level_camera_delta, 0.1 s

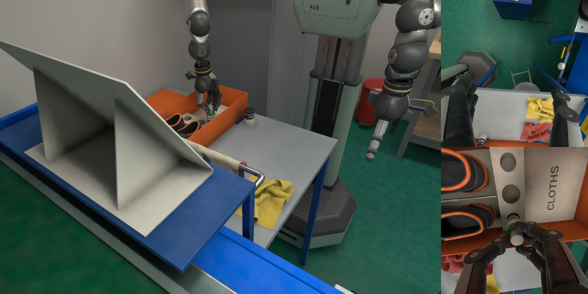R -72 582 1006, 7 100 3, 59 -7 80, 16, tips 0 -14 144, 23 9 144, 0 20 147, -23 8 144. L 398 496 642, -1 100 1, -59 0 -81, 126, tips 0 76 145, 23 -74 147, 0 -74 147, -23 -74 147. Base. Camera 711, -3 61 79, 100 5 0

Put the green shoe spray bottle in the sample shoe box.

R500502500500500500485t500509496i500500500m500482493r500500500 L500500500 B500500500
